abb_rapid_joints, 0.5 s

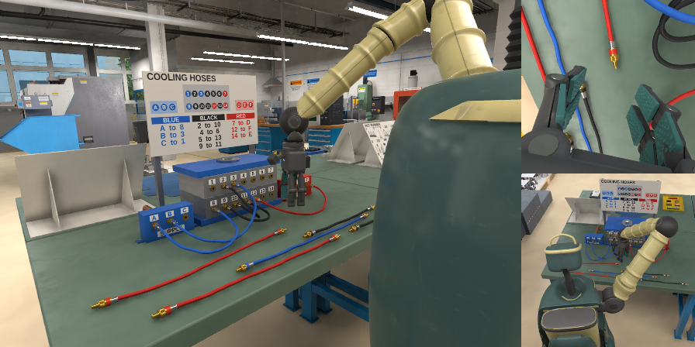R joints 165 36 4 128 -50 -47 -16, 553 -342 115, 2 2 -100, 75 -67 0, 64. Torso joints 549. Base. Camera 73 458 391, 59 -78 -21, -80 -59 -3
MoveAbsJ [165.0,35.9,3.6,128.2,-50.2,-46.9,-16.2], vmax, fine, tool0;
g_MoveTo 63.9;
Set_torso [548.8];
Set_base [0.0,0.0,0.0];

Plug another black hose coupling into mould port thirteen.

MoveAbsJ [168.5,43.3,-3.7,136.2,-62.7,-45.1,-32.2], vmax, fine, tool0;
Set_torso [549.6];
Set_base [-0.1,0.0,0.0];
